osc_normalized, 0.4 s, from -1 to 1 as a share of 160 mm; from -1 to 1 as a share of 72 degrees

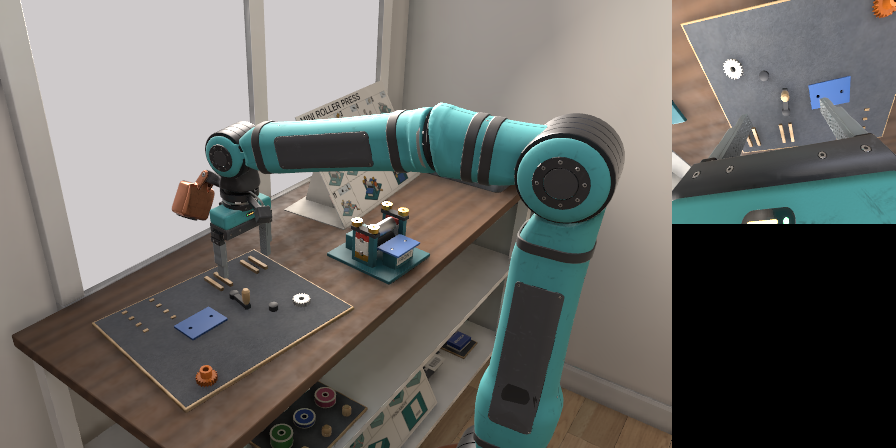R 575 -56 124, -1 -1 -100, 30 95 -1, 96. Camera 32 795 740, 34 -81 -47, -92 -39 2

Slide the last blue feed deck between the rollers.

[0.252, 0.349, -0.203, -0.001, 0.000, 0.007, -0.74]
